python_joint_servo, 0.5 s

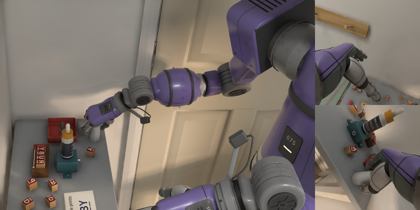R joints -20 30 22 102 17 -44 -13, 288 -515 40, 0 -47 -88, 100 0 0, 37, tips 15 19 125, 23 71 125, 6 71 125, -10 40 66. L joints 27 14 -12 134 25 -87 65, 442 58 356, 26 -71 -65, -95 -31 -5, 96, tips 15 12 123, 21 -106 124, 4 -106 125, -13 -107 122. Torso joints 541. Base. Camera 696 442 884, -45 -69 -57, -88 46 14
right.servo_j([-0.345, 0.527, 0.390, 1.780, 0.289, -0.765, -0.234])
right.gripper.move(0.037)
right.move_thumb(0.015, 0.019, 0.125)
right.move_index(0.023, 0.071, 0.125)
right.move_middle(0.006, 0.071, 0.125)
right.move_ring(-0.010, 0.040, 0.066)
left.servo_j([0.472, 0.240, -0.204, 2.334, 0.433, -1.521, 1.136])
left.gripper.move(0.096)
left.move_thumb(0.015, 0.012, 0.123)
left.move_index(0.021, -0.106, 0.124)
left.move_middle(0.004, -0.106, 0.125)
left.move_ring(-0.013, -0.107, 0.122)
torso.move(0.541)
base.move(0.000, 0.000, 0.000)

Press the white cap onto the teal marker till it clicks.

right.servo_j([-0.346, 0.527, 0.391, 1.780, 0.289, -0.764, -0.235])
right.gripper.move(0.017)
right.move_thumb(0.016, 0.030, 0.123)
right.move_index(0.024, 0.066, 0.125)
right.move_middle(0.006, 0.065, 0.124)
right.move_ring(-0.010, 0.040, 0.065)
